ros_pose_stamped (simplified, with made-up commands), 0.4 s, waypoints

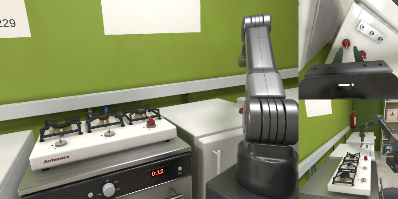R 385 -597 918, 0 1 -100, -33 94 1, 33. Base. Camera -159 528 1215, 80 -56 -23, -58 -81 -7
pose: {position: {x: 0.3847, y: -0.5969, z: 0.9184}, orientation: {x: 0.168, y: -0.986, z: -0.006, w: 0.000}}
gripper: {position: 0.0330}
base: {forward: 0.0000, left: 0.0000, turn_left: 0.000}

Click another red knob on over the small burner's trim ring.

pose: {position: {x: 0.3838, y: -0.6054, z: 0.9093}, orientation: {x: 0.168, y: -0.986, z: -0.002, w: 0.000}}
base: {forward: 0.0008, left: 0.0003, turn_left: 0.000}
